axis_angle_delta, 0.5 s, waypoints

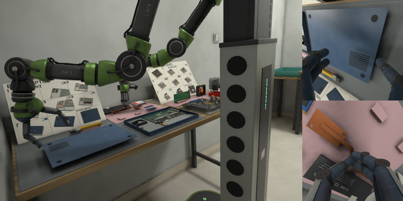R 580 44 37, -8 11 -99, -58 81 14, 0, tips 0 -4 145, 12 6 146, -12 6 147. L 367 556 98, -9 -47 -88, 15 87 -48, 96, tips 0 57 145, 12 -56 146, -12 -55 146. Base. Camera -351 770 343, 68 -69 -24, -73 -68 -9

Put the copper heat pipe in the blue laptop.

right position: -8.2 1.7 3.2; gripper: 0.0; thumb: 0.0 0.8 -0.4; index: 0.0 -0.7 -0.3; middle: 0.0 -0.9 -0.4
left position: 0.0 0.0 0.0; gripper: 9.6; thumb: 0.0 0.0 0.0; index: 0.0 0.0 0.0; middle: 0.0 -0.1 0.0
base: 0.0 0.0 0.0
